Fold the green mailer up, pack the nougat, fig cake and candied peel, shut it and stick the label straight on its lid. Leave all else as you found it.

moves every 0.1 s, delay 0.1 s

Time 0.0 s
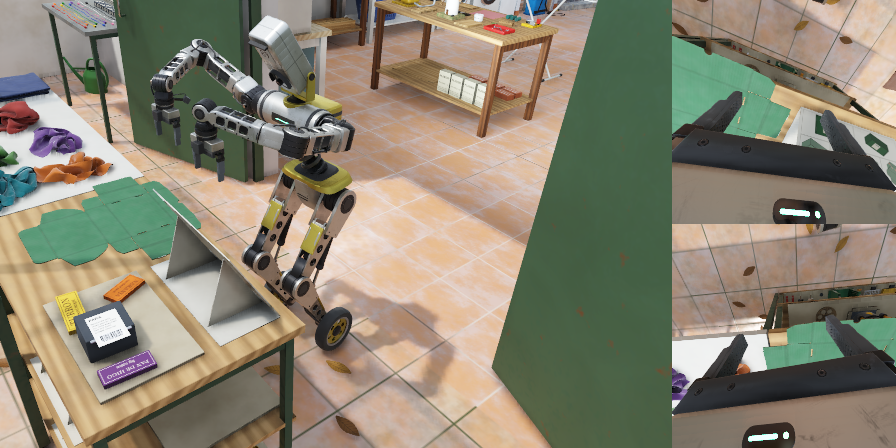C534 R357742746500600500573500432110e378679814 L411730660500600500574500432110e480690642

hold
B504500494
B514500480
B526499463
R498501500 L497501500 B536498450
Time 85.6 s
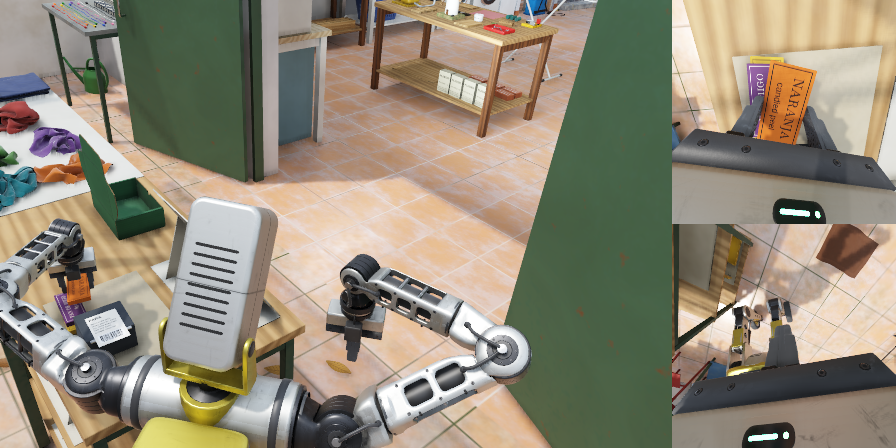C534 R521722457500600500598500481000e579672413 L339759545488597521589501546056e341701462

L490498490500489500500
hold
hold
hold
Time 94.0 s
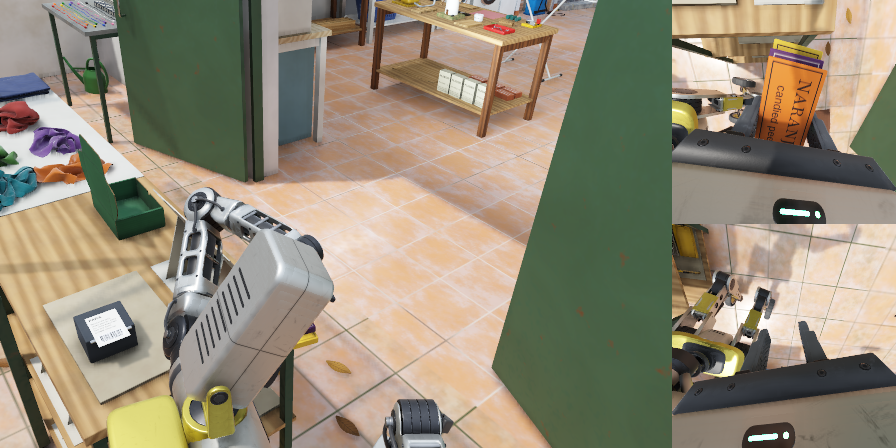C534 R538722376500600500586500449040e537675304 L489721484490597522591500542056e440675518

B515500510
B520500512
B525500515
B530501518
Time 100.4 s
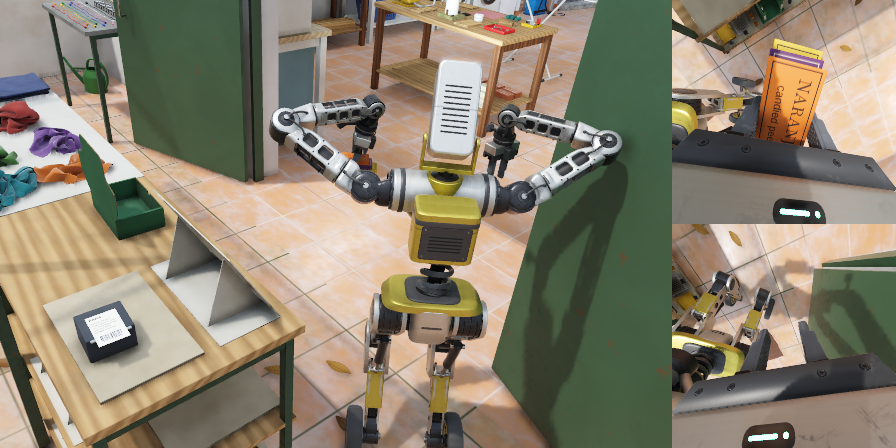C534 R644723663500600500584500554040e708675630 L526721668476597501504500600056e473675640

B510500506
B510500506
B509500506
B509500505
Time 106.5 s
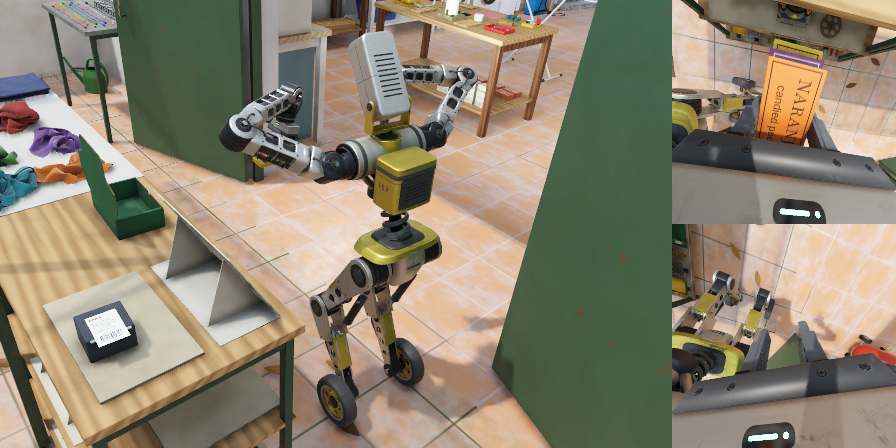C534 R552723754500600500529500596040e618675775 L460721681481597485438500578056e436675626

B571503539
B572503539
B571502540
B571502540
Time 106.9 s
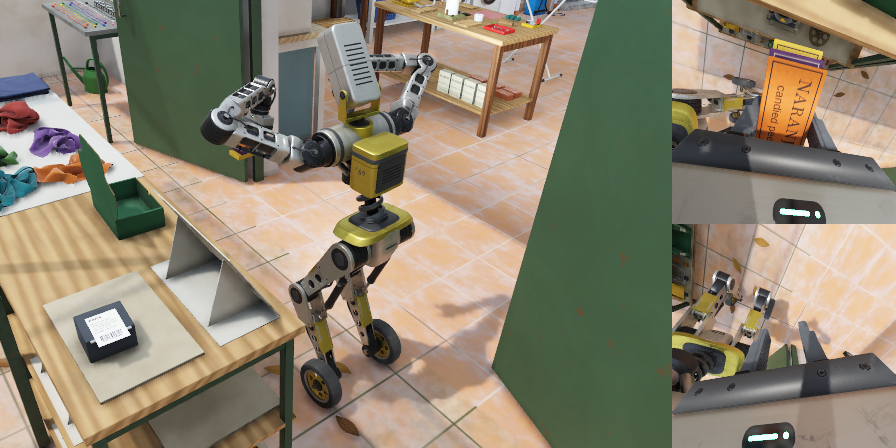C534 R520723777500600500517500599040e583675806 L437721693483597483429500570056e421675636

B570503539
B569503537
B566502536
B564502536
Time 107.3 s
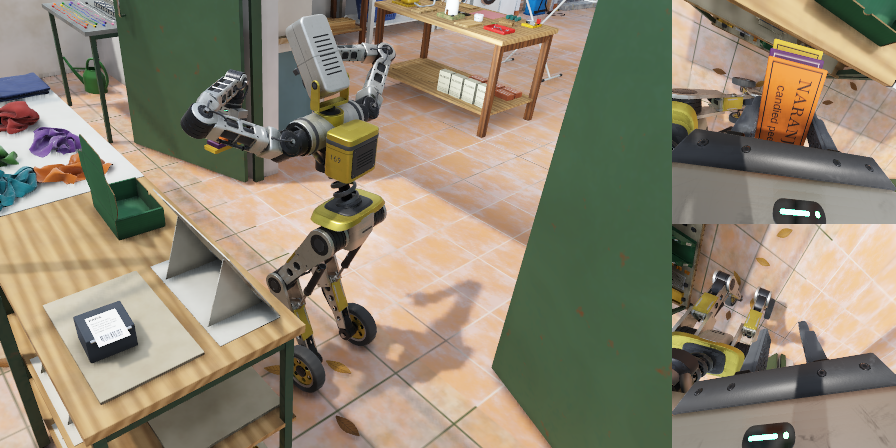C534 R487723795500600500505500600040e546675831 L414721702485597481421500561056e405675643

B561502534
B558502532
B554501530
B550501528
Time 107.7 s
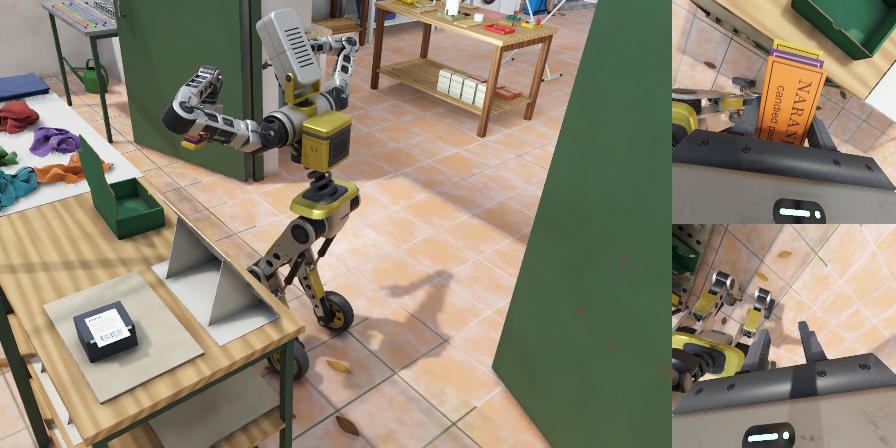C534 R456723808500600500495500600040e512675849 L394721707487597479415500553056e391675648

B545501525
B540501522
B535501520
B530500517
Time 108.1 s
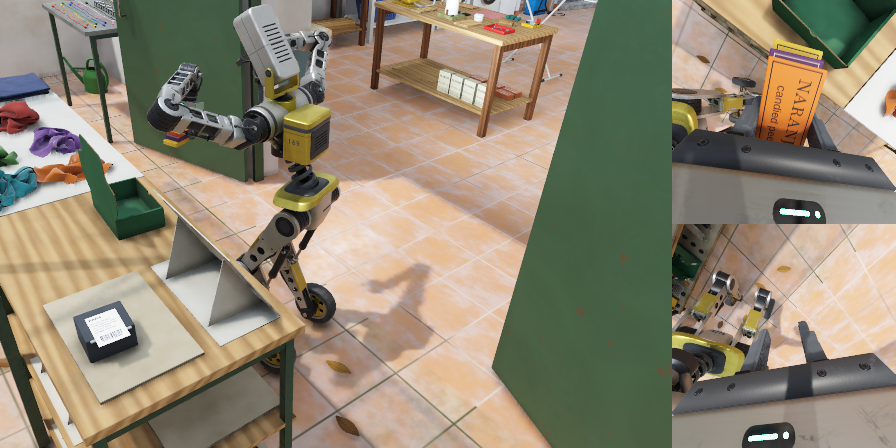C534 R433723815500600500487500599040e487675860 L378721710489597478411500546056e381675650

B525500513
B519500510
B513500507
B507500504
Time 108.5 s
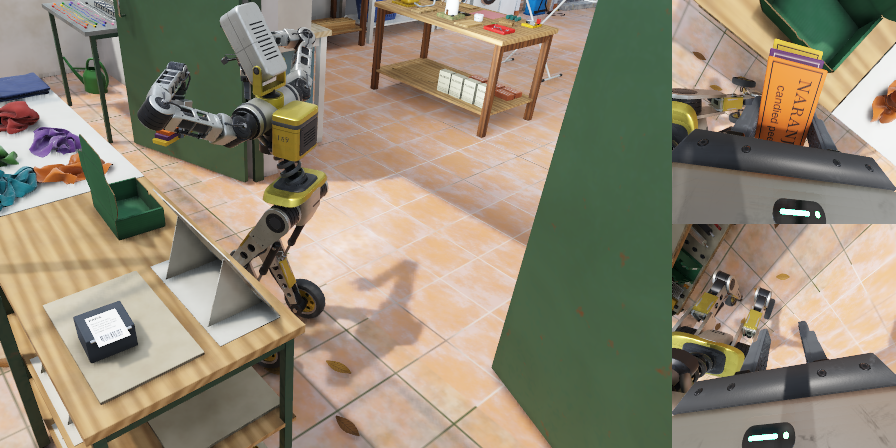C534 R421723818500600500483500599040e475675864 L370721711490597478409500543056e376675651

B502500503
B501500508
B501500516
B502500525
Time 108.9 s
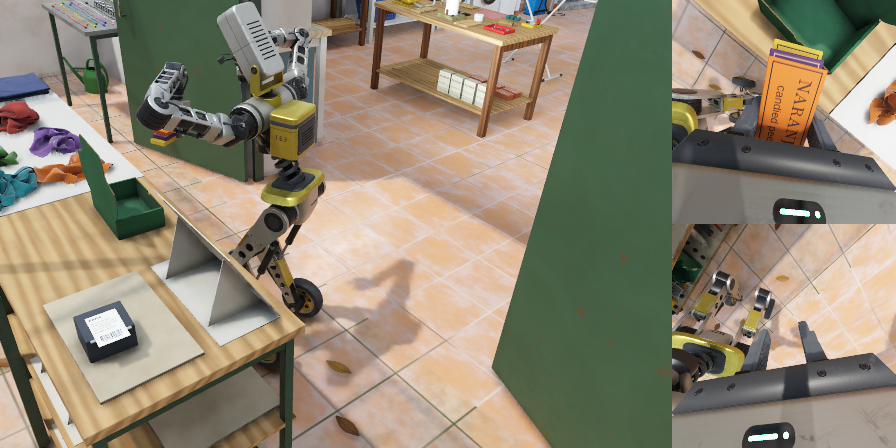C534 R418723818500600500481500598040e471675865 L370721710490597478409500541056e378675650

B503500533
B504500541
B504500549
B505500556
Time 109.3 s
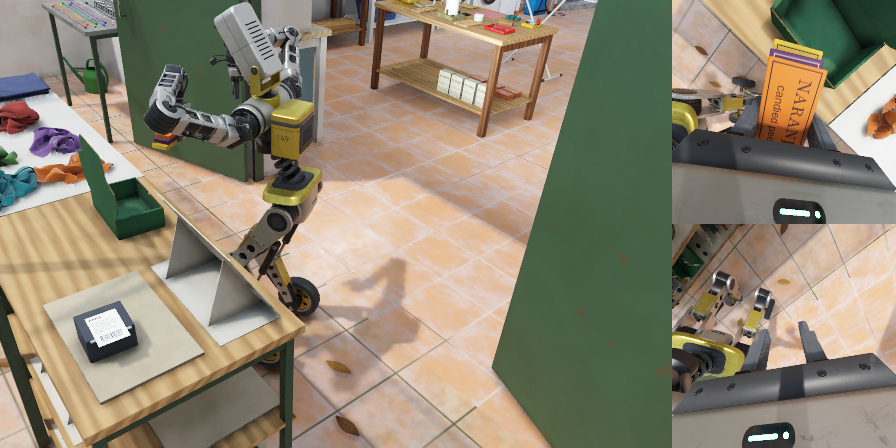C534 R409723813500600500470500596040e455675866 L373721700493597477405500530056e388675641

B505501562
R499500500 B506501567
B506500571
B506500575
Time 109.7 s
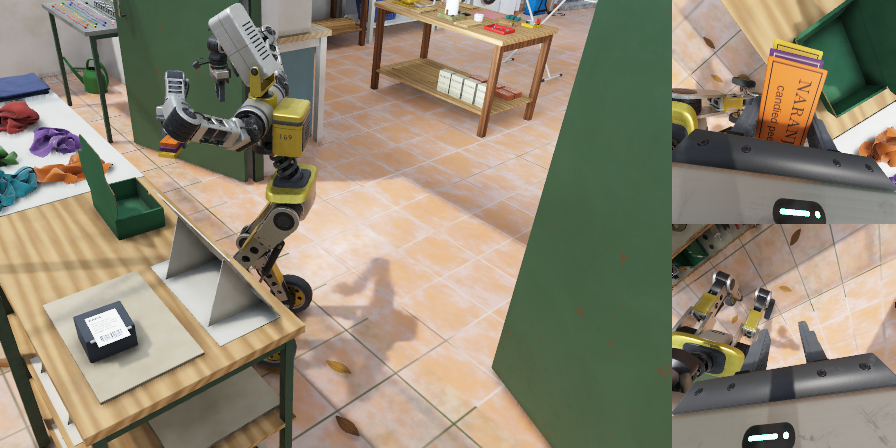C534 R393723802500600500452500588040e427675863 L381721685497597476401500511056e408675629

L501499500 B506501577
B507501579
B507500579
R500500500 B506500579
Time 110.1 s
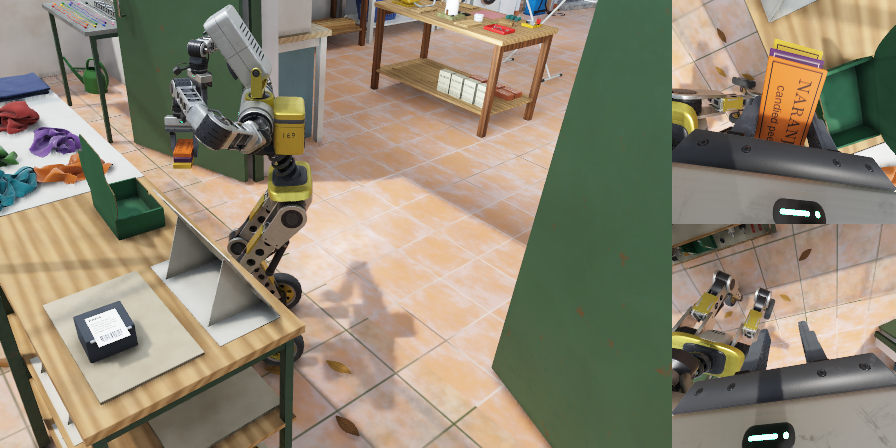C534 R378723785500600500432500574040e395675852 L394721668503597476401500487056e435675620

B506500578
B506501575
B506501571
B506500567
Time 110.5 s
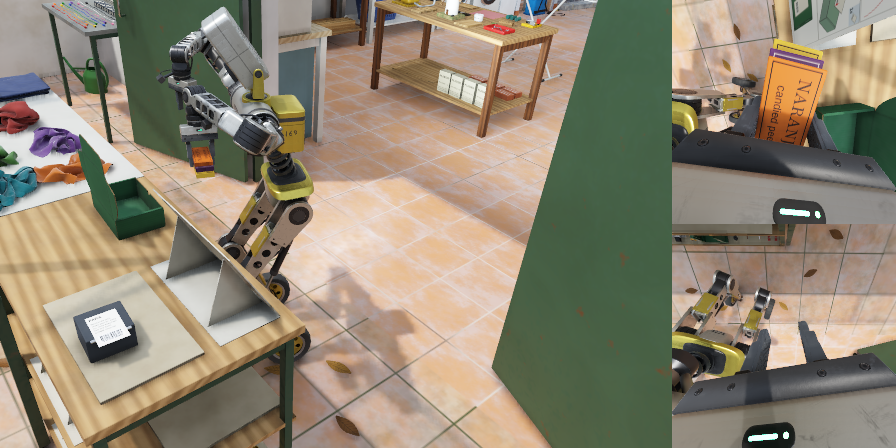C534 R367723765500600500417500556040e369675835 L411721655509597477407500463056e461675619

B505500562
B504500556
B504500549
B504500541
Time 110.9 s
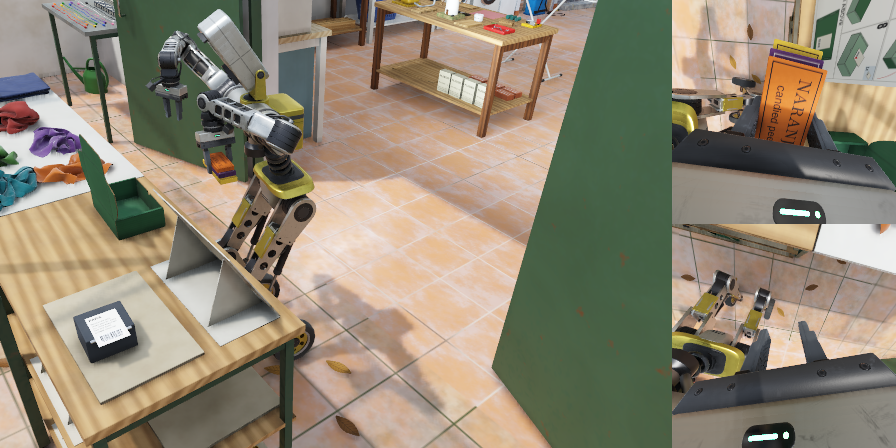C534 R362723749500600500408500539040e352675818 L426721649513597479415500447056e481675622

R500500501 L499498500 B503500533
B502500525
L499499501 B501500517
R500500501 B500500508
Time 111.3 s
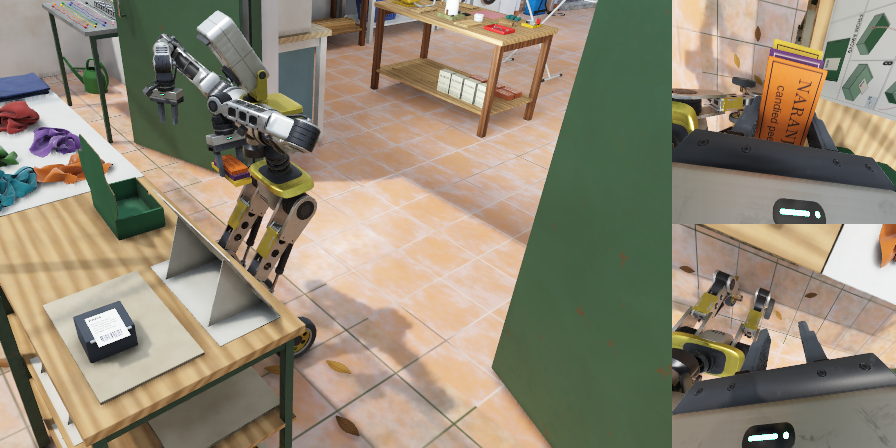C534 R361723740500600500405500530040e345675810 L433721646515597481421500439056e489675624

hold
hold
hold
R473508502497510503500 L474503511e474477507
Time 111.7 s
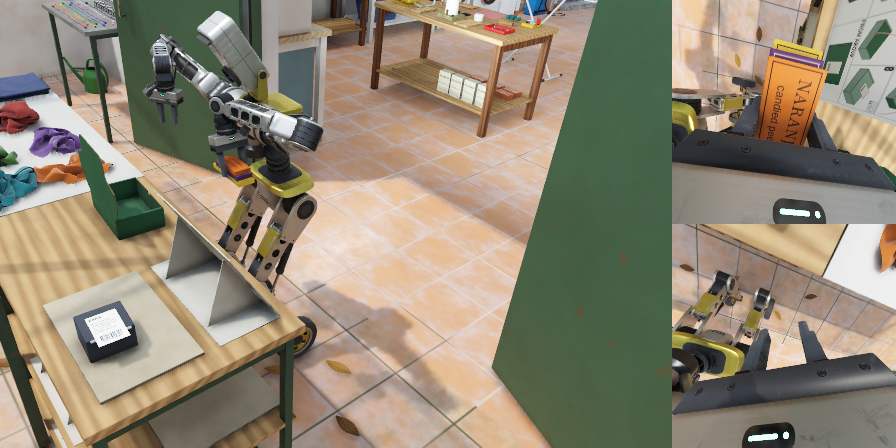C534 R361723740500600500404500530040e345675810 L434721646515597481421500438056e490675624

R445517505494520506500 L448508522e444463512
R434521507493523506500 L437509527e432469514
R436520506492523506500 L439510526e432481517
R437518505492523506500 L441510525500501501500
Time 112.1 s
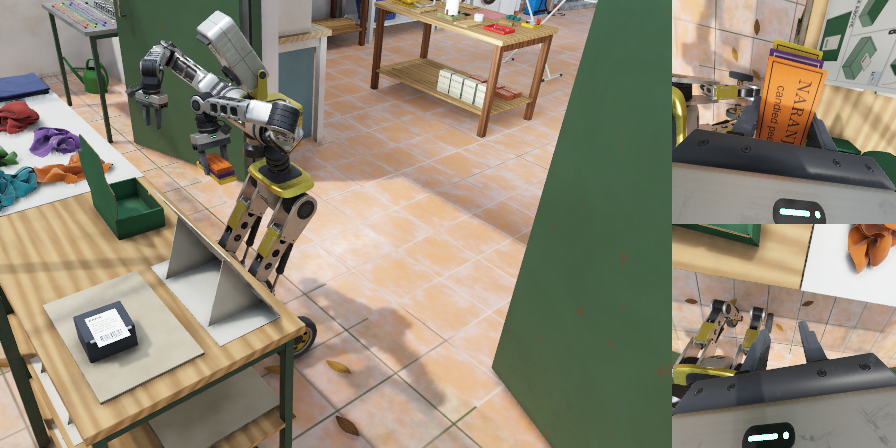C534 R339730742492599493416497555040e345686818 L412725655516597480421501439056e462662631

R437518506491522506500 L440511527
R447516505492518505500 L439513527
R462512504494514504500 L440515526
R479505502497508503500 L440515525501501501500
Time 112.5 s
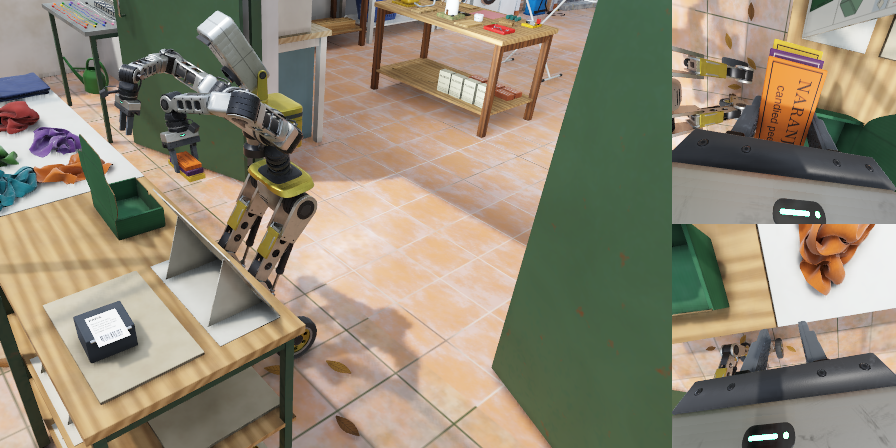C534 R314737744482597485437500577040e345692821 L386730667516597480421501439056e434663642

L441517525
L445525523
L452533520
L463533516
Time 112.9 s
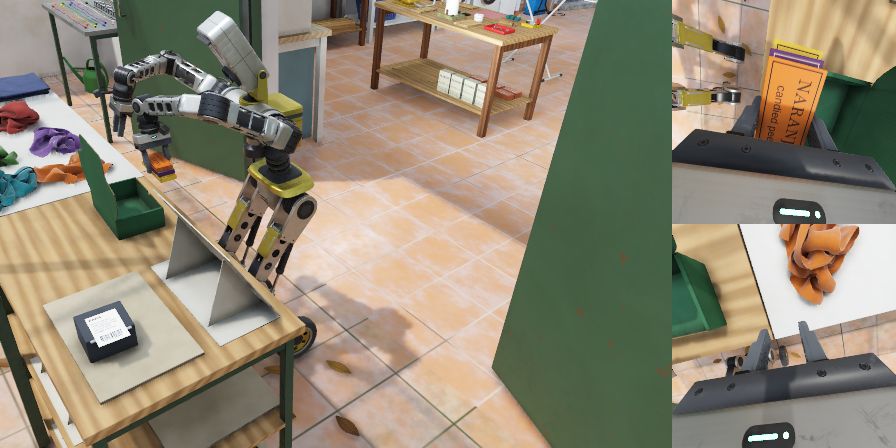C534 R311738744479597485440500580040e345693821 L361741677516597481420501440056e413675657

R500500500 L475528511
L488515505
L497504501
hold
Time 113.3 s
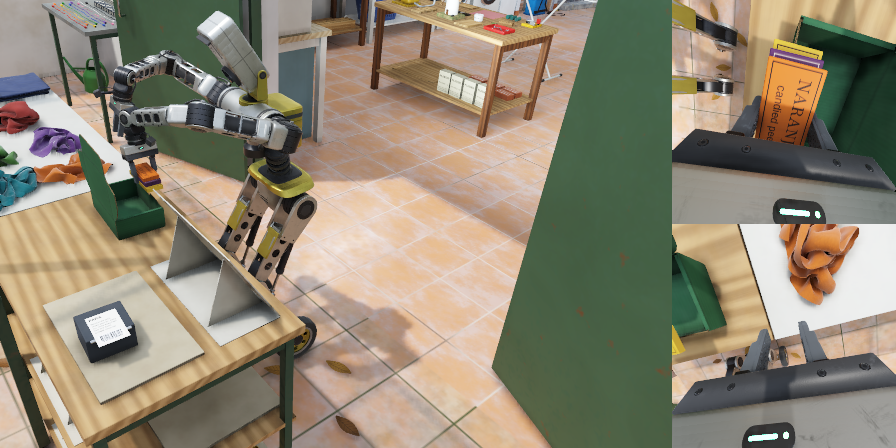C534 R311738744479597485440500580040e345693821 L352751682515597481420501440056e408681662

hold
L483502486500502500500
L468506474
L469507475500502500500
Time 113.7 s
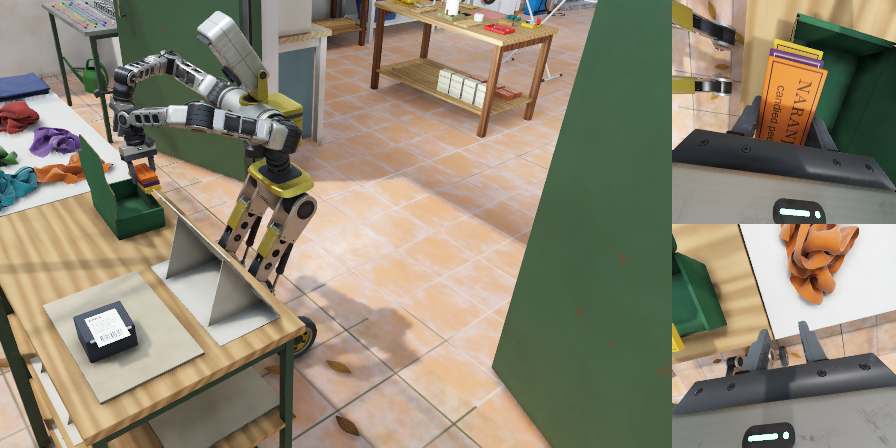C534 R311738744479597485440500580040e345693821 L347751677515597481419501441056e405686664

L477504482
L488501490
hold
hold
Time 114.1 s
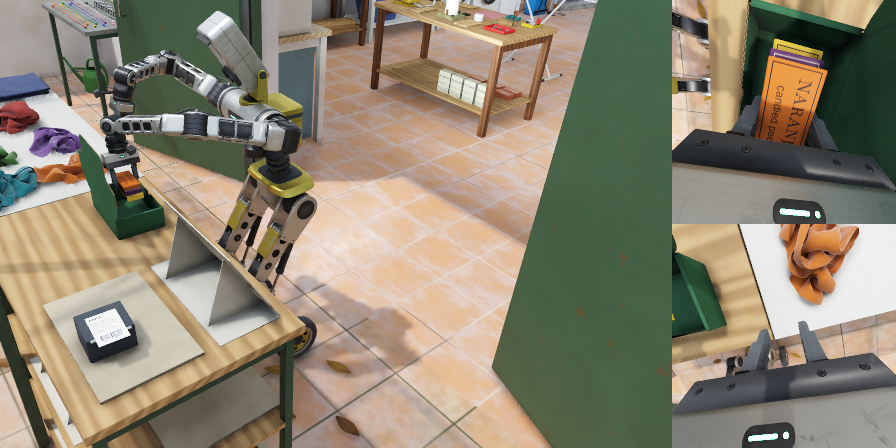C534 R311738744479597485440500580040e345693821 L339754671514597480418500442056e402692669

L500499500
L500501500
L500513500
L500525501
